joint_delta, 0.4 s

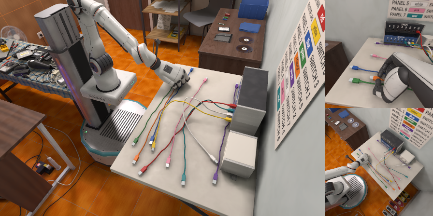R joints 15 -8 129 47 37 -45, 571 28 1, 10 50 -86, 98 -19 0, 0, tips 25 51 154, 26 81 157, 9 62 98, -14 57 87, -30 57 78. Torso joints 309. Base. Camera 835 -800 698, -29 62 -73, 93 37 -5

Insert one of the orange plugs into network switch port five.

R499489488467515530500t501512494i502488493m500500494r500501494l500501496 B500500500
